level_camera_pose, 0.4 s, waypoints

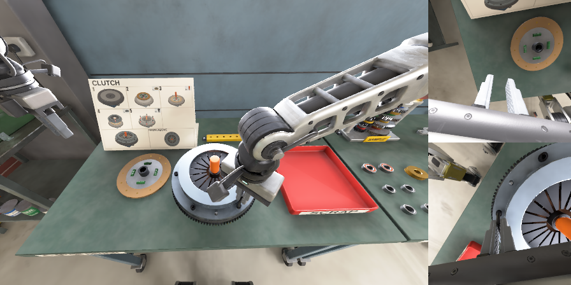R 71 346 155, 0 100 0, -78 0 63, 5. L -419 257 298, 1 100 -1, 94 -1 -34, 24. Base. Head 0 45. Camera 489, 0 71 71, 100 0 0
R518586289500600500422500563005 L395564325501600499594499466024 B500500500 E500500

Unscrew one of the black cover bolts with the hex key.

R518587289500600500425500566000
